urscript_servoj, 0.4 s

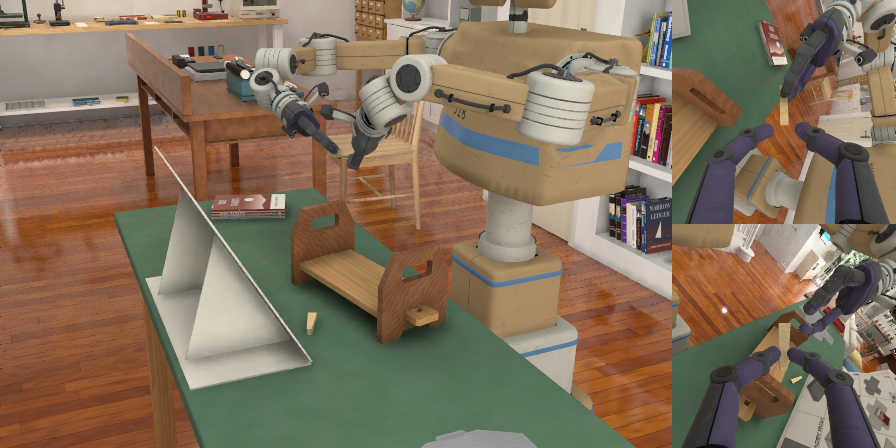R joints 89 31 -86 82 -41 49 109, 410 -18 243, -27 89 -37, 67 45 58, 5, tips 0 -11 146, 0 11 146. L joints 98 40 -87 97 -43 39 -129, 397 54 265, -15 -84 -52, -41 -43 81, 22, tips 0 20 146, 0 -19 146. Torso joints 502. Base. Camera 934 1281 615, -35 -87 -35, -93 38 0
servoj([1.5527, 0.5409, -1.4923, 1.4282, -0.7181, 0.8567, 1.8987]) # right
rq_move(244) # right
set_thumb([0.000, -0.011, 0.146]) # right
set_index([0.000, 0.011, 0.146]) # right
servoj([1.7072, 0.7016, -1.5106, 1.6989, -0.7592, 0.6858, -2.2583]) # left
rq_move(210) # left
set_thumb([0.000, 0.020, 0.146]) # left
set_index([0.000, -0.019, 0.146]) # left
set_torso([0.502])
set_base([0.000, 0.000, 0.0000])

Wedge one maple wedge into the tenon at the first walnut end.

rq_move(255) # right
set_thumb([0.000, -0.004, 0.143]) # right
set_index([0.000, 0.000, 0.142]) # right
servoj([1.6572, 0.6636, -1.5030, 1.7255, -0.7181, 0.6055, -2.2366]) # left
rq_move(209) # left
set_base([0.000, 0.000, -0.0005])
